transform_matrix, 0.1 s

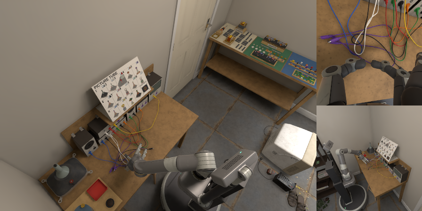R 505 280 85, 52 -19 -83, 0 -97 22, 12, tips 0 -21 158, 30 125 156, 0 14 160, -30 123 159. Camera 117 593 1460, 33 -49 -81, -77 -63 7
matrix: 0.854 -0.003 0.519 0.505 0.113 -0.975 -0.193 0.280 0.507 0.223 -0.832 0.085; gripper: 0.012; thumb: 0.000 -0.021 0.158; index: 0.030 0.125 0.156; middle: 0.000 0.014 0.160; ring: -0.030 0.123 0.159

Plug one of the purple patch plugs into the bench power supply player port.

matrix: 0.865 0.001 0.502 0.492 0.106 -0.978 -0.180 0.279 0.491 0.208 -0.846 0.068; gripper: 0.008; thumb: 0.000 -0.018 0.158; index: 0.030 0.125 0.157; ring: -0.030 0.125 0.156
